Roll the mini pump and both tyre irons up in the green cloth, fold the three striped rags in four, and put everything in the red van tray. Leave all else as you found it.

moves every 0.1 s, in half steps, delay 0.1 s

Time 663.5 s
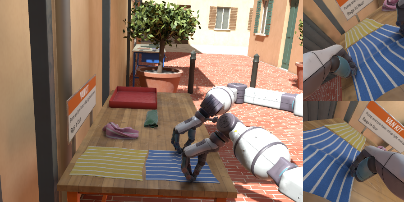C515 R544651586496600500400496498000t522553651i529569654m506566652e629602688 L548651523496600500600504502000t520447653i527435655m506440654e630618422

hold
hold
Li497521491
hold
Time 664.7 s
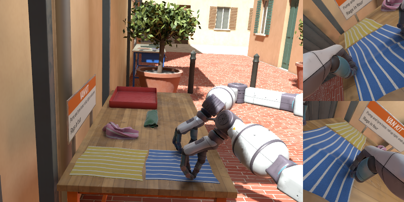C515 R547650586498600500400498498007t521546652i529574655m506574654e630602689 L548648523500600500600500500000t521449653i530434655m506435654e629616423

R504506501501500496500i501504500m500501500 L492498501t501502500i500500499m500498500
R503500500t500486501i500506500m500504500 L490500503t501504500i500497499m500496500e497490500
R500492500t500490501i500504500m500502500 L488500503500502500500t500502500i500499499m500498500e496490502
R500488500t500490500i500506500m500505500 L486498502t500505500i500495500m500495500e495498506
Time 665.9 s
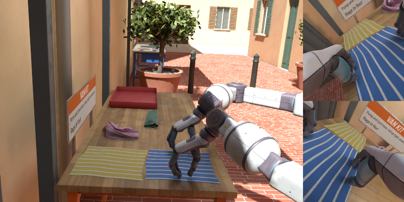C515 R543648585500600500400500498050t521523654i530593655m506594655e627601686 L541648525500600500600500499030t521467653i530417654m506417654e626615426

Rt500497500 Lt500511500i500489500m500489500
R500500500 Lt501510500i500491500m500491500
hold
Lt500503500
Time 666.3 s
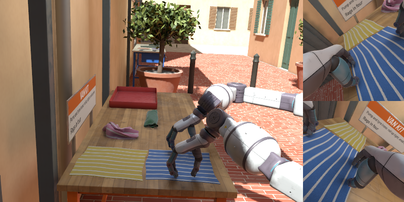C515 R543648585500600500400500498055t521520654i530595655m506596655e627601686 L541648525500600500600500499054t522479653i530405654m506405654e626615426

L498502499
hold
hold
hold
R500504500500502500500 L500502500
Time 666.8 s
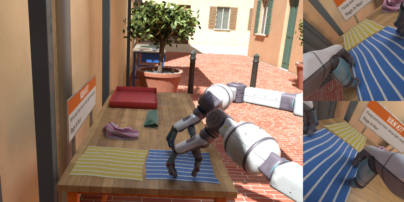C515 R543648585500600500400500498055t521520654i530595655m506596655e627601686 L540648525500600500600500499055t521480653i530404654m506404654e626615426

R497506500 L500506503500502500500
R496512502500504500500 L500512503500504500500
R496514502e498498499 L499516504500504500500
R497512500500504500500 L500514503
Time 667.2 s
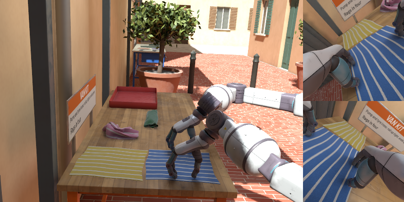C515 R542650586500600500400500500055t521520654i530595655m506596655e627602686 L540650525500600500600500496055t521480653i530404654m506404654e626617426

R497508500 L500508503500502500500
L499504502
Rt501501500m500501500
Li500500501
Lm500500501
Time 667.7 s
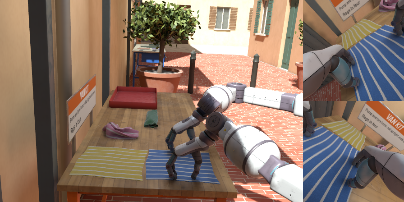C515 R542650586500600500400500501055t521520653i530595655m506596654e627601686 L541651525500600500600500495055t521480653i530405655m506405655e626617426

Rt501503500i500498500m500499500 Lt500498500i500501500m500501500
R497506500t501504500 Lt501496500i500502500
Rt501510499i500494499m500498500 L497506500t501491499i500505499m500502499
R496506502t501518497i500490498m500495499 Lt501483498i500510499m500505499
R494506501t502524495i499485497m500492498 L497506500t502477495i500515497m500508498
Rt502520496i499488498m500492499 L496504499t501479495i500515497m500509498
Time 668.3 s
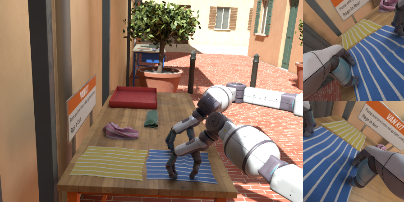C515 R541650586500600500400500501036t522533652i530586653m506592653e627602686 L540651526500600500600500495036t522467652i530412654m506409653e626617427

Rt501511498i500492499m500493500 Lt501489497i500510498m500507499
R498502499t500502500i500497500m500495500 L497502500t500499501i500503501m500504501
Rt499497502i500500501m500497501 Lt499504502i500499501
R497502500t499494502i500503501m500500501 L497502500t499506503i500498502
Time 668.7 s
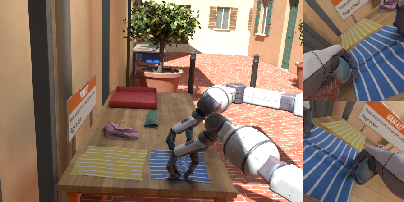C515 R541651586500600500400500501013t523546649i529577652m506583652e627602685 L540651526500600500600500496013t523454649i530424652m506417653e626617427

Rt499490503i500505502 L497502500t499505502m500501501
R497504500t499489503i500506502m500502502 L497502500t499506502i500497501
R497504500t499493502i500503501 L497504500t499507502i500496501
R497506500t499495501i500502501m500499501 Lt499508502i500496501m500500501
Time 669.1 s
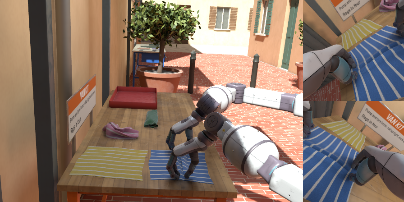C515 R540650586499600500400499501024t522537652i529581654m506583654e626602685 L539651526500600500600500496018t522459651i530422653m506418654e626617427

R497506500t499499501i500500501 L497506500t499505502i500498501
R497506500i500501500m500501500 L497506500t500502501m500499500
R497506500t500506499i500498499m500499500 L497506500t500497500i500502500m500501500
R497508500t500511497i500494498m500497499 Lt501493498i500505499m500503499
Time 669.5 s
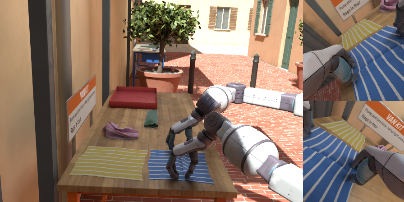C515 R540650586500600500400500501025t522536653i529581654m506582654e626602685 L539651526500600500600500496022t522461653i530420654m506418654e625617427

Li500504499
Rt500506499 Lt500497500
Rt500501500i500500501 Lt500501501i500499500m500500501
Rt500499501 Lt499503501
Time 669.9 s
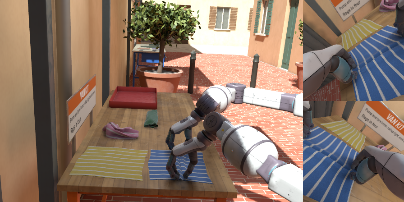C515 R540651586499600500400499501012t522545651i529576653m506579653e626602685 L539651526500600500600500496013t522456652i530423653m506421654e625617427

Rt500500501i500499500 Lt499502500
Rt500505499i500496499m500497500 Lt500498500i500503500m500502500
R497506500t501508498i500494499m500496500 Lt500494499i500505499m500503499
Rt501513496i500491498m500494499 L497506500t501486496i500510497m500505498
Ri500493498 Lt501484495i500511497m500506498
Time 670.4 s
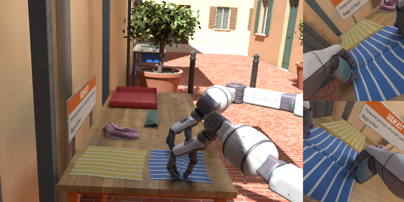C515 R539651586499600500400499501003t523550650i529572653m506576653e626602685 L539651526500600500600500496008t522453651i530426653m506423653e625617427

Rt500505499i500496499m500497500 Lt501489496i500507498
Rt500505499i500496499m500498500 Lt501489496i499507498m500504499
Ri500495499m500498500 Li499508498
Rt500508497i500492498m500496499 Lt501487495i499509497m500503499
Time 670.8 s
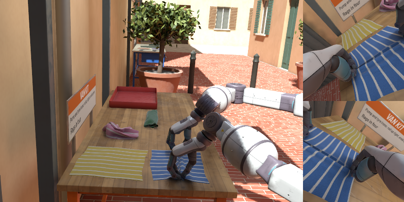C515 R539651586499600500400499501000t523554650i529570653m506572653e626602685 L538651526500600500600500495000t522447650i529430652m506429652e625618427

R498504499t501511496i500490497m500495499 Lt502485494i500511496m501504499
Rt501514495i500489496m500495499 L498504499t502484494i500512496
Rt502514494i500489495m500495498
Rt502515493i499488495 L497504500t502484493m500503499
R499504502 Lt502483493i500513495m500503499
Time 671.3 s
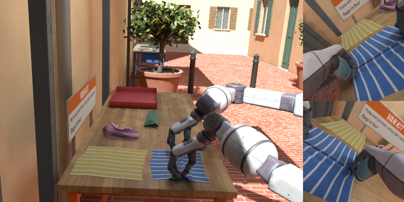C515 R539651586500600500400500501000t522556649i530568653m506569652e626602685 L538651526500600500600500495000t522447650i530430653m506432651e625617428

Rt502515494
Rt503515494
Li499514495m500502500
Rm501495498
Ri500487495 Lt502483493
Lm500502499
Rm500495498 Li499514495m500503499
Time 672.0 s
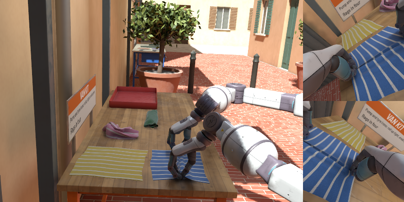C515 R539651586499600500400499501000t522556650i530568653m506568652e626602685 L538651526500600500600500495000t522446650i531431654m506434651e625617428

hold
R498500499 L498502499
R498498499 L498498499t502482492i499515494
R498492499t503516493 L500494500e500486497
R500486500 L500488500e498486499
R500482500 L500482500
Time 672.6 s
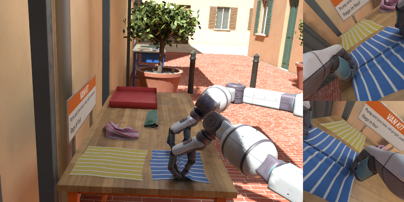C515 R539650586500600500400500501000t522557650i530568653m506568652e626601685 L538650526500600500600500495000t522446650i531431654m506434651e625616427

R500484500 L500484500t502482493
R500486500 L499486502
R500486500 L499486502
R500484500 L500484500t502482492m500503499
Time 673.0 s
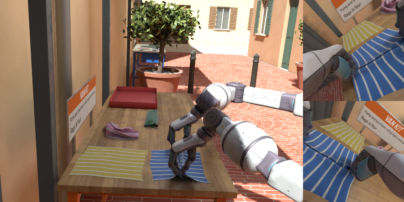C515 R539646586500600500400500501000t522557650i530568653m506568652e626600685 L538646526500600500600500495000t522445651i531431654m506434652e624614428

R500484500 L502484501i498516494
R500486500 L502484501
R498486499 L500484500m500504499
R498488499 L499488502t503481492
